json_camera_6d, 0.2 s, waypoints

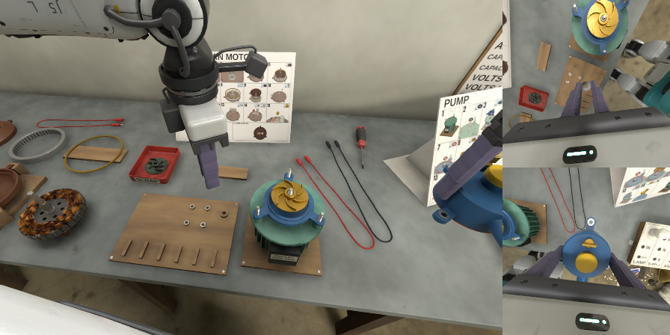R 375 42 365, 0 67 74, 99 9 -8, 108. L -77 14 417, -1 67 74, 40 68 -61, 23. Base. Head 15 48. Camera 560, 0 -67 -74
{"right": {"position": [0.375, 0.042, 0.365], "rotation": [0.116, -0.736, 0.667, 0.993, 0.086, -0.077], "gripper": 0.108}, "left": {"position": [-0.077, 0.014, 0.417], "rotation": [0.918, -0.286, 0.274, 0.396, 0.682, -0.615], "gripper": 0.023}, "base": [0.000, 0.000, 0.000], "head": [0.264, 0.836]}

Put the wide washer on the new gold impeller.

{"right": {"position": [0.374, 0.039, 0.361], "rotation": [0.116, -0.736, 0.667, 0.993, 0.087, -0.077], "gripper": 0.098}, "left": {"position": [-0.019, 0.014, 0.417], "rotation": [0.919, -0.293, 0.265, 0.395, 0.681, -0.617], "gripper": 0.000}, "base": [0.000, 0.000, 0.000], "head": [0.266, 0.835]}
